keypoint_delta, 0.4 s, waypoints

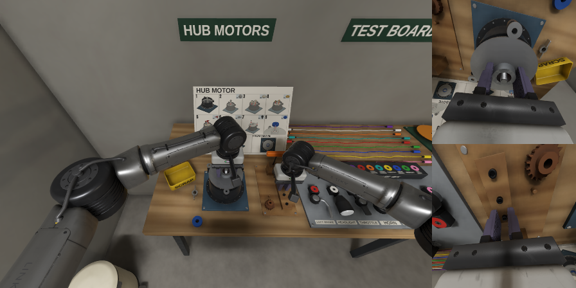R 255 578 342, 0 100 0, -100 0 1, 16. L 34 483 340, 0 100 0, -100 0 0, 39. Base. Head 0 46. Camera 611, 0 72 70, 100 0 0

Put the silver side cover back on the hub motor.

R500500500 L501502500539500500461500500 B500500500
